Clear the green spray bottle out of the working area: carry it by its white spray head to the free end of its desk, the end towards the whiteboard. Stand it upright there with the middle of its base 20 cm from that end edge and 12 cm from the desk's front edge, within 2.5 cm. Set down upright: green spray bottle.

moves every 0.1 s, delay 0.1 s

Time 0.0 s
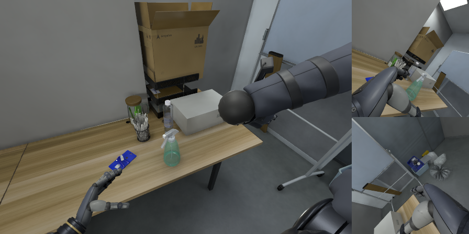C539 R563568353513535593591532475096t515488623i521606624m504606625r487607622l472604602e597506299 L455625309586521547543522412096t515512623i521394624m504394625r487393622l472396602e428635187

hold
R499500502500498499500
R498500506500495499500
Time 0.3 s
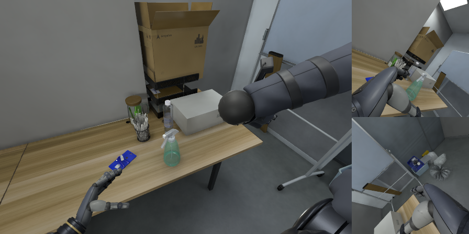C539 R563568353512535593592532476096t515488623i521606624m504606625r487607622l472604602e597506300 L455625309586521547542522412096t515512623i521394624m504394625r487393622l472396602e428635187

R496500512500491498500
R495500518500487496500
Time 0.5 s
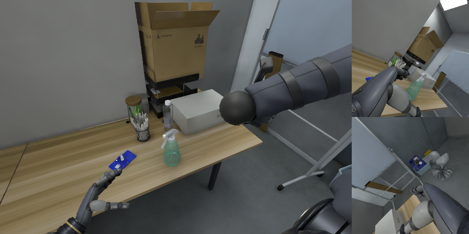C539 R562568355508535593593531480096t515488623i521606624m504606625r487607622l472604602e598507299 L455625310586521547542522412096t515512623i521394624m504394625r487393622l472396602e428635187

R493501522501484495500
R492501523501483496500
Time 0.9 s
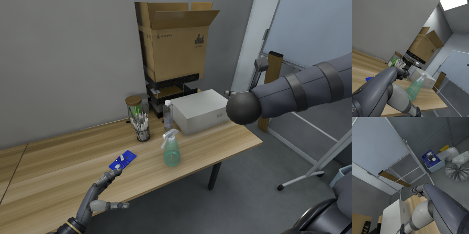C539 R558568366484534593597524508096t515488623i521606624m504606625r487607622l472604602e603510297 L455625309586521547542522412096t515512623i521394624m504394625r487393622l472396602e428635187

R491501523500482495500e513511494
R490502523501482495500e510508495
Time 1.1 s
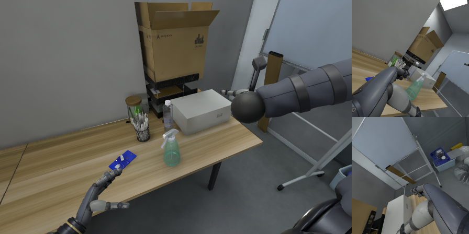C539 R556568370476535591596521517096t515488623i521606624m504606625r487607622l472604602e604510296 L455625310586521547542522412096t515512623i521394624m504394625r487393622l472396602e427635187

R490503523501482495500e500495494
R490503523500482495500e491484494
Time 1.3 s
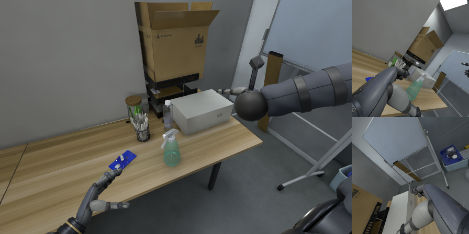C539 R553569375465535587594517531096t515488623i521606624m504606625r487607622l472604602e606512295 L455625310586521547542522412096t515512623i521394624m504394625r487393622l472396602e427635187

R489503522500482495500e491487497
R488504522500482496500e491491501
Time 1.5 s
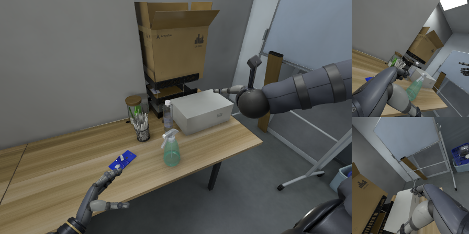C539 R550570380455537581589513544096t515488623i521606624m504606625r487607622l472604602e605509294 L455625310586521547542522412096t515512623i521394624m504394625r487393622l472396602e427635187

R488506522500482496500e492495505
R488507522500483495500e491497508
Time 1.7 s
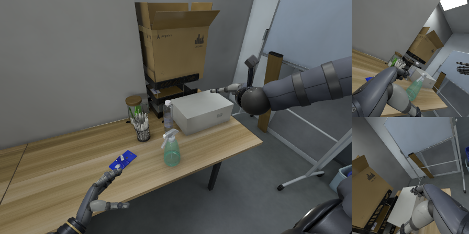C539 R547571385445538574582510556096t515488623i521606624m504606625r487607622l472604602e603507294 L455625310586521547542522412096t515512623i521394624m504394625r487393622l472396602e428635188

R486508521500483495500e492501510
R485509519500482495500e493503512
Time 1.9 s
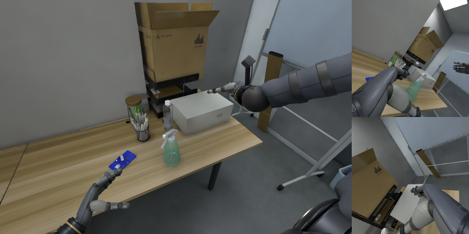C539 R544573389437541567575507566096t515488623i521606624m504606625r487607622l472604602e601507296 L455625309586521547543522412096t515512623i521394624m504394625r487393622l472396602e427635187

R484510517500482496500e496508513
R484512516500482496500e498511515
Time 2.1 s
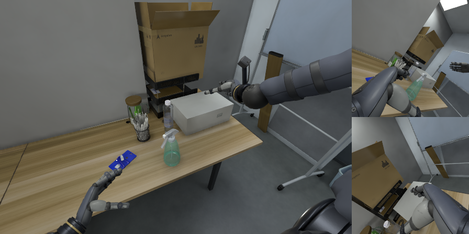C539 R539576394429543555562504578096t515488623i521606624m504606625r487607622l472604602e600509300 L455625310586521547543522412096t515512623i521394624m504394625r487393622l472396602e428635187

R483514513500482495500e501516515
R482514510501483495500e503519515
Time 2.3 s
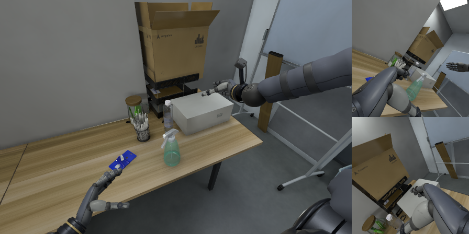C539 R536578396424546547554502584096t515488623i521606624m504606625r487607622l472604602e599510302 L455625310586521547543522412096t515512623i521394624m504394625r487393622l472396602e428635187

R481516507500483496500e506523514
R481517505500482496500e510529513
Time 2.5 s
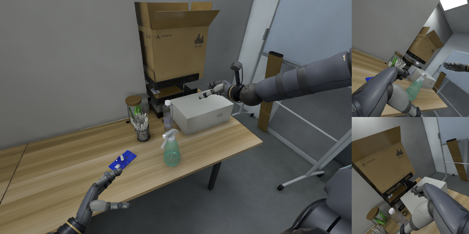C539 R531582397420549534539499592096t515488623i521606624m504606625r487607622l472604602e601517306 L455625309586521547543522412096t515512623i521394624m504394625r487393622l472396602e428635187

R488512503500487497500e507521509
R496505501500495499500e497502504
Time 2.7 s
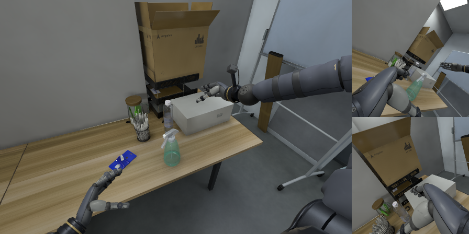C539 R528586398418552525528498596096t515488623i521606624m504606625r487607622l472604602e602522308 L455625309586521547542522412096t515512623i521394624m504394625r487393622l472396602e428635187

Re490490503
Re486486503
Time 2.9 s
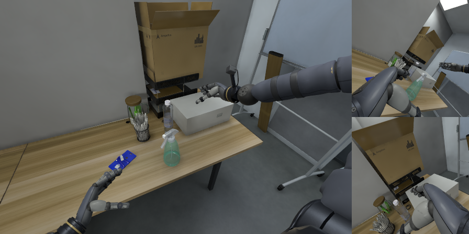C539 R528586398418552525528498596096t515488623i521606624m504606625r487607622l472604602e601521309 L455625309586521547542522412096t515512623i521394624m504394625r487393622l472396602e427635187

Re483484503
Re481483503
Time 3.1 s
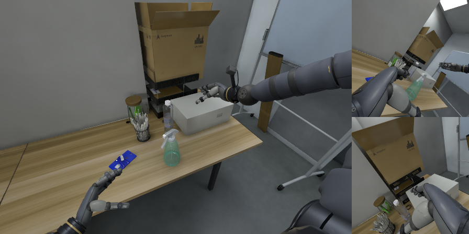C539 R528586398418551525528498596096t515488623i521606624m504606625r487607622l472604602e599518310 L455625310586521547543522412096t515512623i521394624m504394625r487393622l472396602e428635188

Re478482504
R497503499500497499500t500506501i500494501m500493500r500493500l500495503e484490505
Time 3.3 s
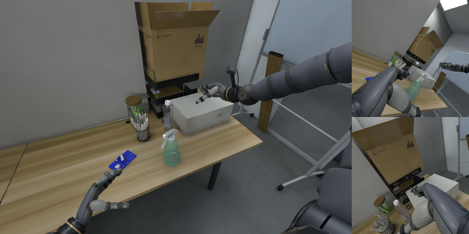C539 R527586398418551525528498596096t515488623i521606624m504606625r487607622l472604602e592513310 L455625309586521547542522412096t515512623i521394624m504394625r487393622l472396602e427635187

R489510498500490497500t500512501i500488501m500488500r500488500l500491505e505514507
R485515497500485497500t500508501i500493501m500488500r500488500e523534507
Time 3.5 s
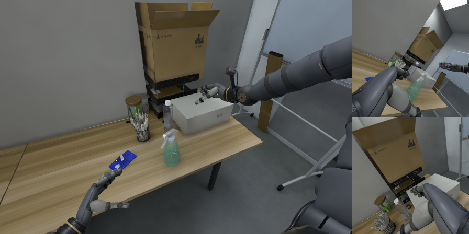C539 R525588397417553519521498598091t515494624i521599626m504600625r488600622l472600605e593515312 L455625310586521547543522412096t515512623i521394624m504394625r487393622l472396602e428635188

R490515498500486497500t500506500i500495500m500495500r500495500l500496502e525537505
R493512498501489496500t500503500r500497500l501498501e512524505
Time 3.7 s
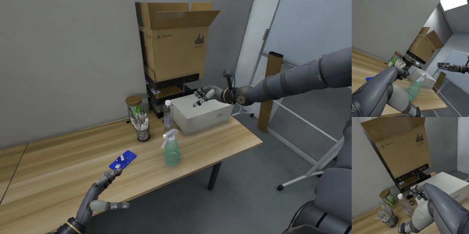C539 R523591396417554511512498599082t515498624i521596626m504595625r488595622l472596607e595519313 L455625310586521547543522412096t515512623i521394624m504394625r487393622l472396602e428635187

R491511497501489496500t500501500i500500499m500499500r500499500l501500500e492505509
R485513493501485496500t500506501i500498500m500498500l500499501e475492515
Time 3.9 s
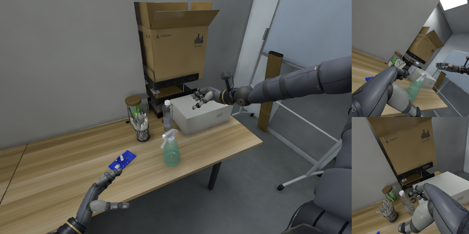C539 R520594395418557503501496600079t515500624i521594625m504595625r488594622l472595607e596524315 L454625309586521547542522412096t515512623i521394624m504394625r487393622l472396602e427635187

R483517491500482495500t500517501i500492501m500494500l500499500
R484519491500482495500t500501500i500498500m500499500
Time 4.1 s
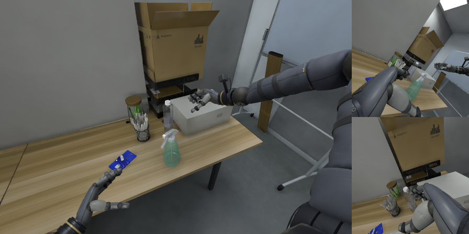C539 R518597393420560495491496599076t515502625i521594625m504593625r488594622l472595607e593523317 L455625310586521547542522412096t515512623i521394624m504394625r487393622l472396602e428635188

R486518490500482495500t500496499e476504515
R486517490500482496500l500499501e485511513
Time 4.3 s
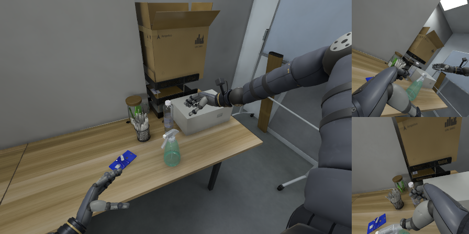C539 R515601391424563484477497597068t515508625i521590626m504591625r488594622l472594607e585522321 L455625309586521547543522412096t515512623i521394624m504394625r487393622l472396602e428635187

R485517490500483496500e486512512
R485516490501484495500e482510512
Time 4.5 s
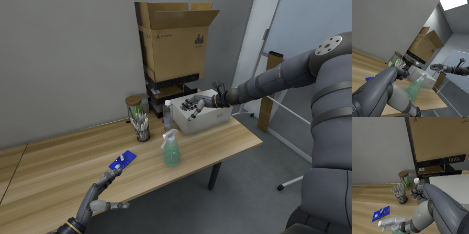C539 R511605388429565474463498593075t515502624i521593625m504592625r488594622l472594607e581524324 L455625310586521547542522412096t515512623i521394624m504394625r487393622l472396602e427635187

R486515491501485496500t500499500l500501500e483510511
R489511494500488497500e487510509
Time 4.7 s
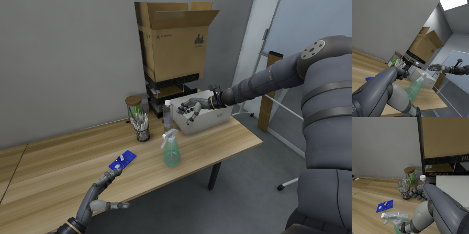C539 R508609386435568466452499588076t515501624i521593625m504593625r488594622l472593608e577526327 L455625309586521547543522412096t515512623i521394624m504394625r487393622l472396602e428635187

R493508496500492498500e492507506
R497504498500496499500e496504503
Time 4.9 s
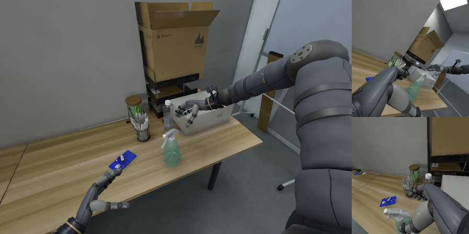C539 R506612384440569459444500583077t515501624i521593625m504593625r488594622l472593608e574529329 L455625309586521547543522412096t515512623i521394624m504394625r487393622l472396602e428635187

hold
hold
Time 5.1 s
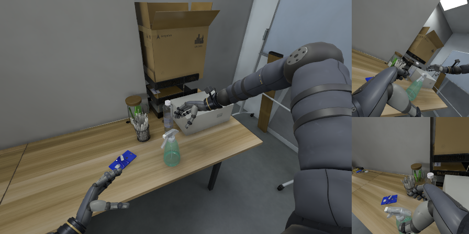C539 R506612384441569459443500582077t515501624i521593625m504593625r488594622l472593608e573529330 L455625309586521547543522412096t515512623i521394624m504394625r487393622l472396602e427635187

hold
R496505497t500507500i500494500m500494500r500494500l500495502
R490511493t500511500m500489500r500489500
